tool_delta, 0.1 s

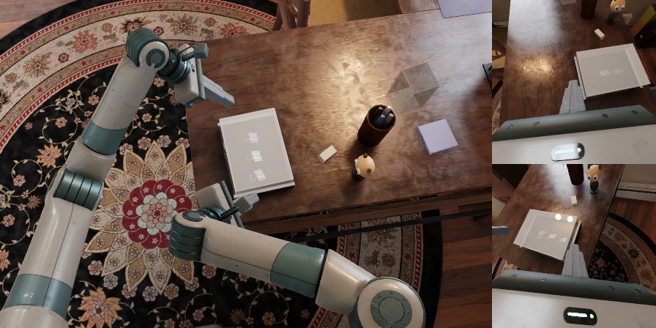R 6 975 249, 41 79 46, 39 30 -87, 0. L -51 975 493, 57 82 -1, 14 -11 -98, 0. Camera 1069, -1 95 32, 100 1 0

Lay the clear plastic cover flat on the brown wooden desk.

R487502520500500500500 L487504520500500500500
